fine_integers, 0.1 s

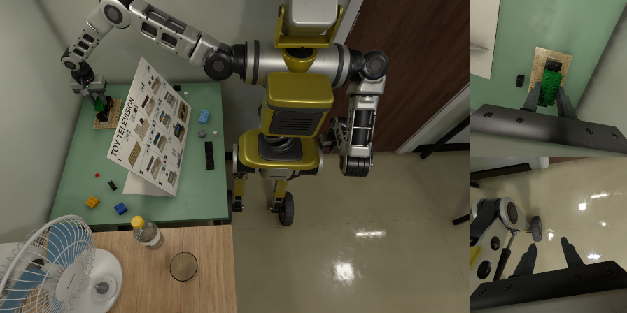R 90 -280 598, 0 0 -100, 18 -98 0, 48. L 122 707 852, 0 -1 -100, -11 99 -1, 30. Base. Camera -597 187 1677, 51 -3 -86, 2 -100 4
8972,-28046,59786,-31275,-2863,48,4760,12161,70651,85183,1707,-31329,88,3047,0,0,0

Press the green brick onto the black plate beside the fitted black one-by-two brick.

8971,-28046,59779,-31274,-2861,47,4760,12185,70585,85211,1697,-31328,89,40,0,1,4
